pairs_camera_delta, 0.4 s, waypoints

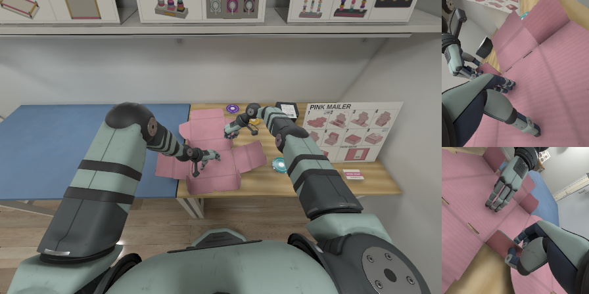R 50 -45 788, 0 55 83, -100 8 -5, 0, tips 14 29 91, 16 40 91, 5 40 55, -8 35 47. L -52 84 749, 3 55 84, -85 46 -27, 81, tips 13 11 103, 17 -89 104, 4 -89 105, -10 -90 102. Base. Head -6 55. Camera 675, 0 -57 -82

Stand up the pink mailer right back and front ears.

R: position x=+2 y=+26 z=-30 rotation rx=+1.6 ry=-0.4 rz=+0.3 thumb thumb_x=+4 thumb_y=+23 thumb_z=-17 index index_x=+5 index_y=-18 index_z=-17 middle middle_x=+0 middle_y=-1 middle_z=-1 ring ring_x=+0 ring_y=+1 ring_z=+0 | L: position x=-2 y=+8 z=+8 rotation rx=-1.3 ry=-1.0 rz=+0.7 thumb thumb_x=+0 thumb_y=-5 thumb_z=+2 index index_x=+0 index_y=+0 index_z=+0 middle middle_x=-3 middle_y=-6 middle_z=+1 ring ring_x=+0 ring_y=+1 ring_z=+0 | base forward=+0 left=+0 turn_left=+0.0
